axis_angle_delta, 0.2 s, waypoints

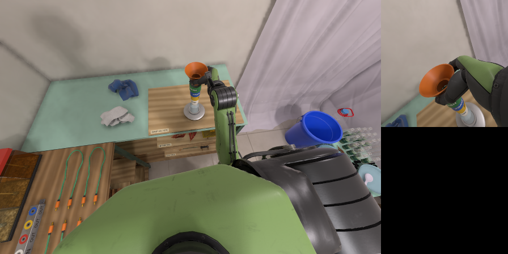R 544 -143 306, 67 56 -49, 63 -77 -2, 59, tips 15 9 124, 24 85 125, 7 82 125, -10 43 56. Base. Camera 110 -14 719, 43 -10 -90, -22 -98 0

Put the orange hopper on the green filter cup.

position: 0.0 0.1 -0.2; rotation: -0.77 0.01 0.64 0.1; gripper: 4.5; thumb: 0.1 1.4 -0.1; index: -0.1 -1.0 0.0; middle: 0.0 -0.3 0.0; ring: 0.0 0.0 0.0
base: 0.0 0.0 0.0
